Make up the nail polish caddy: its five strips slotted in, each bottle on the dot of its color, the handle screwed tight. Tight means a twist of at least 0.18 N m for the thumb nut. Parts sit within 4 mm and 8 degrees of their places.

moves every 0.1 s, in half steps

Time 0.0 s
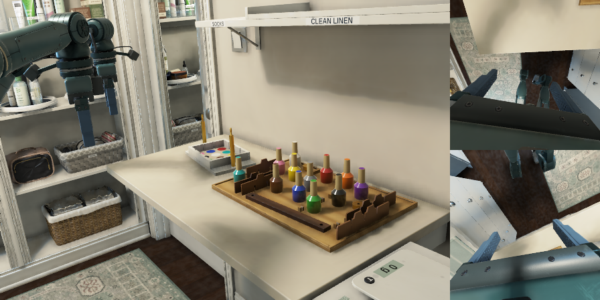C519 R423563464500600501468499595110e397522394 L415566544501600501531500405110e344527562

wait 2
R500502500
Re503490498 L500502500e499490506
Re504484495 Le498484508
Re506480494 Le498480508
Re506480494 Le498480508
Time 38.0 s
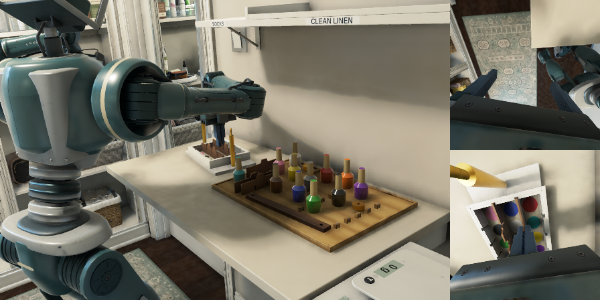C519 R486614594499600502590500544002e510562522 L377569593500600500530500404110e302527590

R500512500
hold
R500500500500500500500
hold
hold
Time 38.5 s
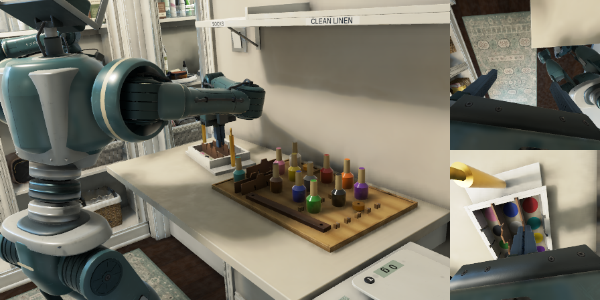C519 R486615595500600501590500543002e510562522 L377569593500600500530500404110e302527590

hold
hold
hold
R500500500500500500516
R500500500501500502500
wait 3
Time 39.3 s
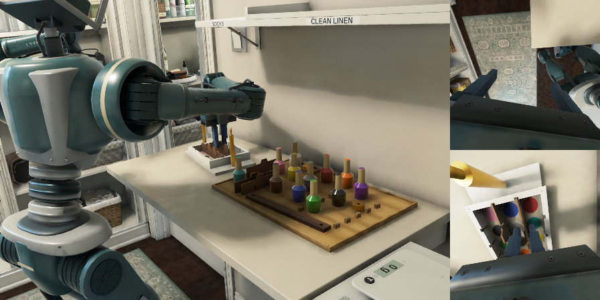C519 R486615595499600502590500543018e510562522 L377569593500600500530500404110e302527590

R500490500
R502472499500500500514
R508458490500508500500
R516454477500520500500
R524458467500530500500
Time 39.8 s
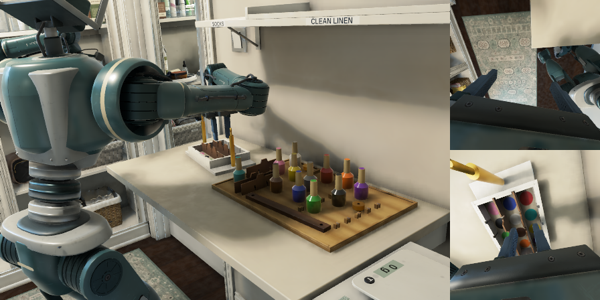C519 R489606591499600502594500535032e512559520 L377569593500600500530500404110e302527590

R528466459498534501500
R531472457498538501500
R533476456499540498500
R530480455499538498500
R530484455498538501500
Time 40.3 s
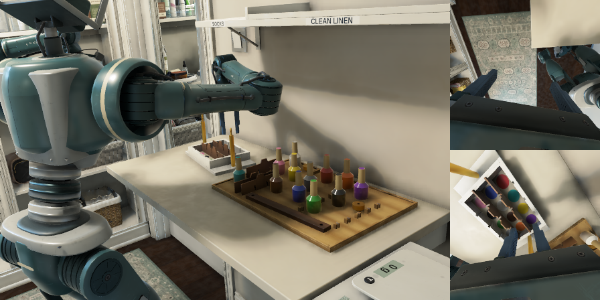C519 R496600581500600501600500504032e519557509 L377569593500600500530500404110e302527590

R531488457498538501500
R533490456500538500500
R532490454500538500500
R532492454500540500500
R530494455497540499500
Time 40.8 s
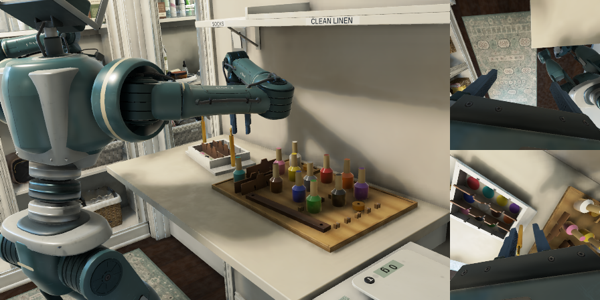C519 R505597569499600501595501468032e525556496 L377569593500600500530500404110e302527590

R531498457497538499500
R531500457500538500500
R530502455500538500500
R530504455500538500500
R531506457500538500500
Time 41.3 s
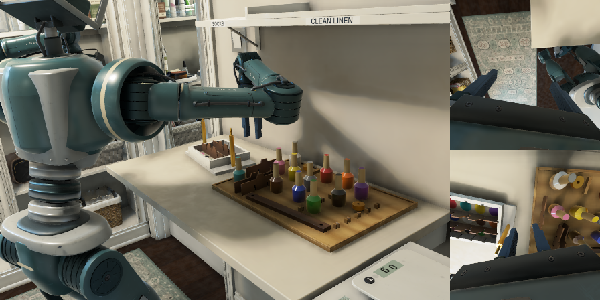C519 R514597556500600501575501434032e527556484 L377569593500600500530500404110e302527590

R531512457499538498500
R530518458497536499500
R524524467500528500500
R514526478500518500500
R508520490500508500500
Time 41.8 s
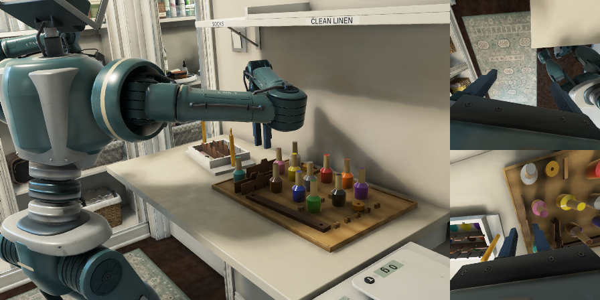C519 R520602547500600500556500417032e528557473 L377569593500600500530500404110e302527590

R503510498
hold
hold
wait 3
R499508498500500500488
R499516496
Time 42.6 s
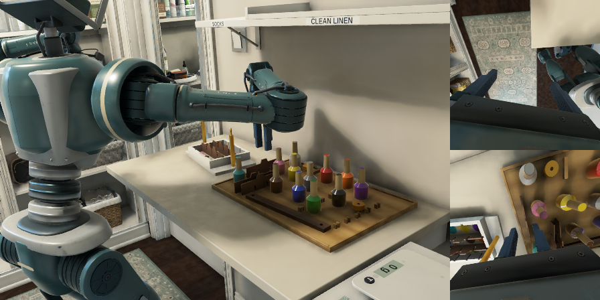C519 R520604547500600500555500417031e528557472 L377569593500600500530500404110e302527590

R499520496
R501518497500502500500
R499522498
R500524500
R502526499
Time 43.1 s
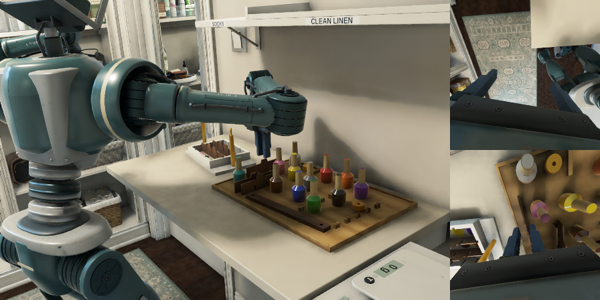C519 R520609546500600500555500416020e528559471 L377569593500600500530500404110e302527590

R500526500
R500526500
R500522500
R500512500
hold
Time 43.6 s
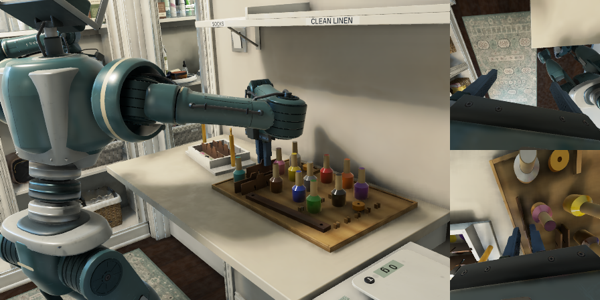C519 R520615546500600500555500416020e527561471 L377569593500600500530500404110e302527590

hold
R500500500500500500480
hold
hold
hold
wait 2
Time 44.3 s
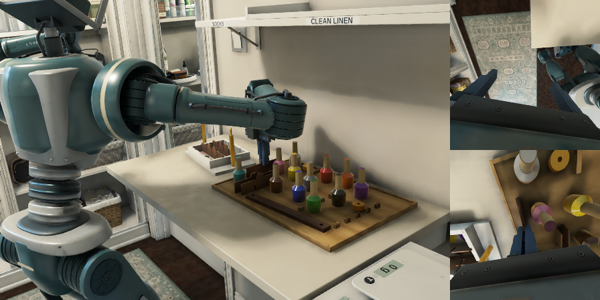C519 R520615546500600500555500416003e527561471 L377569593500600500530500404110e302527590

hold
hold
R500492500
R500478500
R502468511
R506470530
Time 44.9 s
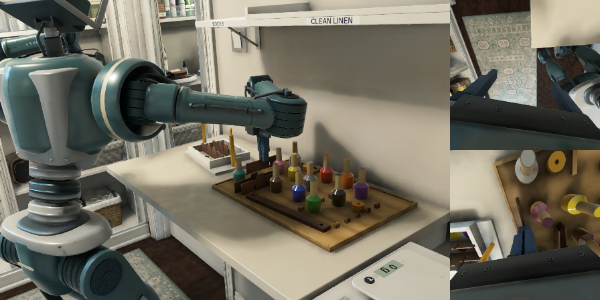C519 R520611547500600500555500416002e527560472 L377569593500600500530500404110e302527590

R508472558500502500500
R506474580500504500500
R494474591500504500500
R475474592500504500500
R455476586502506499500
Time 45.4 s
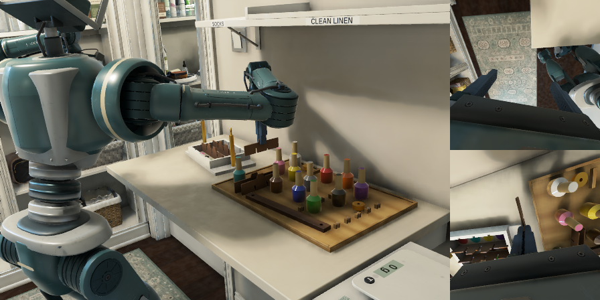C519 R519604567499600500552500415002e525559493 L377569593500600501530500404110e302527590

R436480577502506499500e474488580
R421484565502506499500
R413486557502506499500
R408488550500506500500
R407490548501506502500
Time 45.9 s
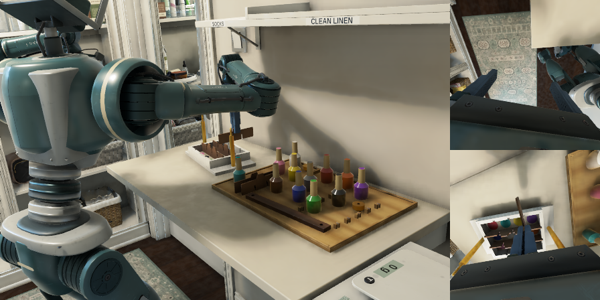C519 R498600585500600500547500412002e517558513 L377569593500600501530500404110e302527590

R412496548
R422502548503504501500
R440508543500504500500
R464512529500504500500
R484512516
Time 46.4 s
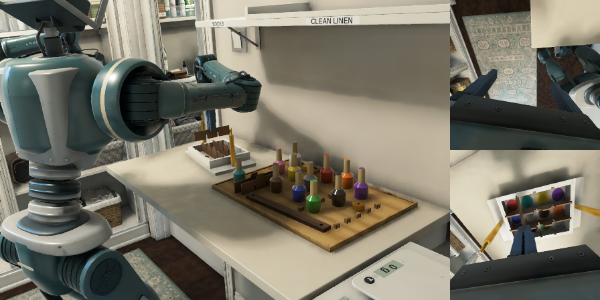C519 R480601596499600500544501410002e507558526 L377569593500600500530500404110e302527590

R494508506
hold
hold
hold
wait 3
R502502499498500504500
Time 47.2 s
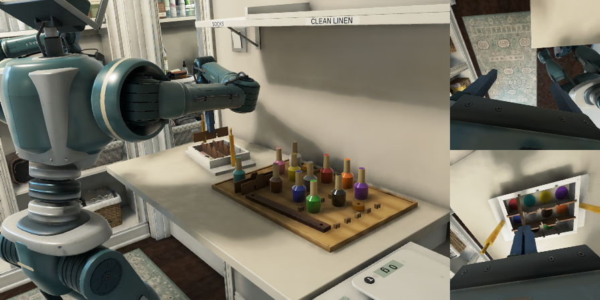C519 R479602597499600501543501410002e507558527 L377569593500600500530500404110e302527590

R502506499497500509500
R501510497493500512500
R499510498496500508500
R500512500
R500512500
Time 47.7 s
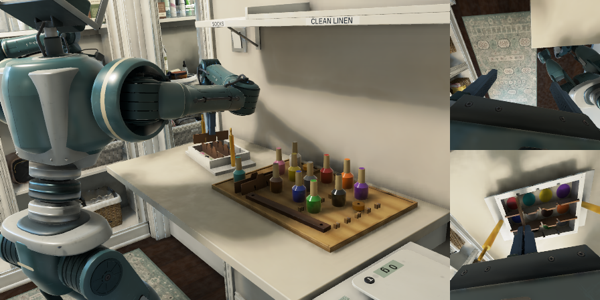C519 R479604597493600498544501410002e506560527 L377569593500600500530500404110e302527590

R502512499
R500512500
R500512500
R500512500
R500510500
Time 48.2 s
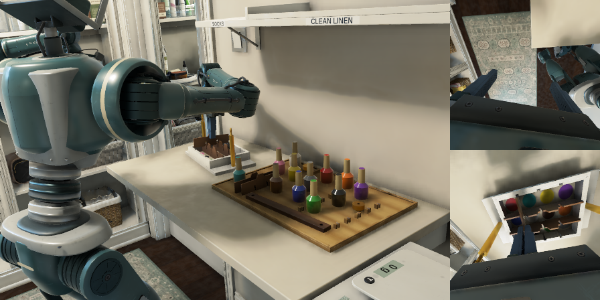C519 R479607597493600498543501410002e506561526 L377569593500600500530500404110e302527590

R503510501
R504510502
R503512501
R500512500501500497500
R499512498503500491500
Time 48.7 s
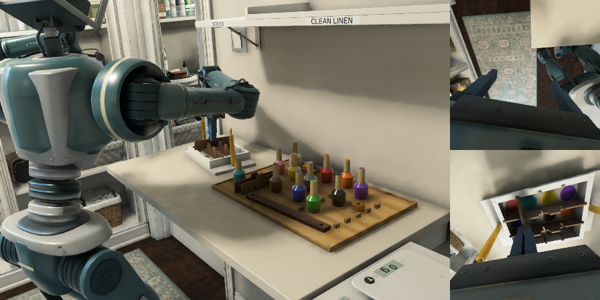C519 R480610597494600499543501410002e506562526 L377569593500600500530500404110e302527590

R496510498507500488500
R496512498
R496514498
R499516498
R499516498
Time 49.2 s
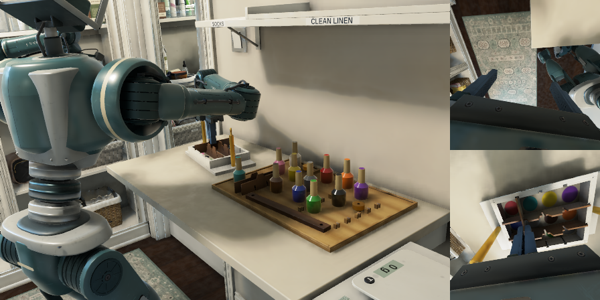C519 R480612597498600501543502410002e507563525 L377569593500600500530500404110e302527590

R497514499
R497514499
R497514499
R497514499
hold
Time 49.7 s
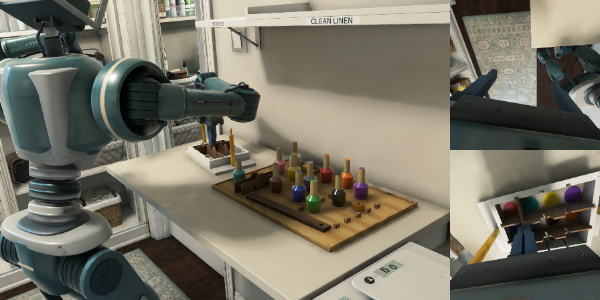C519 R480614597499600501543502410002e506564525 L377569593500600500530500404110e302527590

R499500498
hold
hold
R498500501500500500500
hold
hold
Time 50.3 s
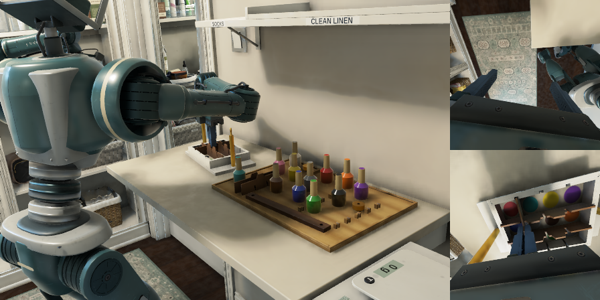C519 R480614597499600501543502410002e506564525 L377569593500600500530500404110e302527590

R497500499500500500516
hold
hold
hold
R502490499
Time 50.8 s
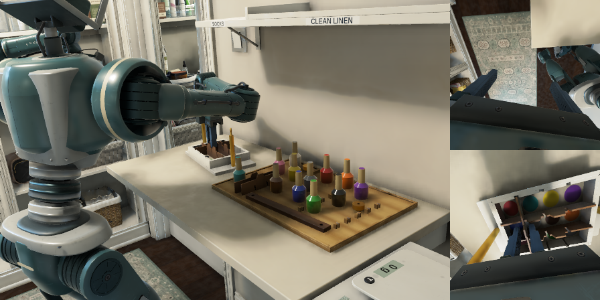C519 R479614597499600501543501410018e506564525 L377569593500600500530500404110e302527590

R501472497
R500456486500498500514
R498448465
R498448441
R502452417500498500500
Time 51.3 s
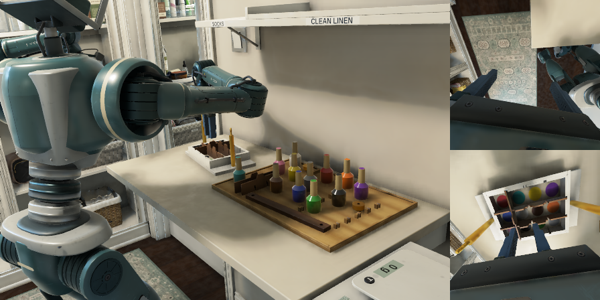C519 R479604589499600501544502410032e511560521 L377569593500600500530500404110e302527590

R507458403497496499500e552470434
R512464396497496499500e552466424
R515472393498496501500
R518480391
R524484392498496501500
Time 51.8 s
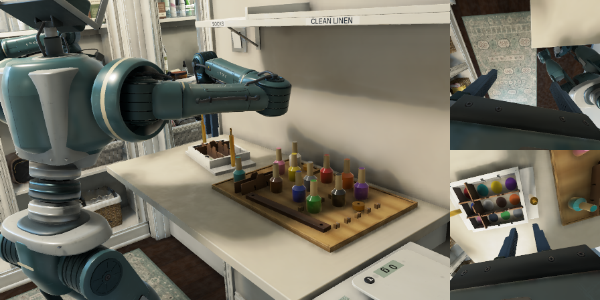C519 R482595562499600501547502412032e524555500 L377569593500600500530500404110e302527590

R529490393497496499500
R535494394497496499500
R540500395
R547506398498496501500
R551514400
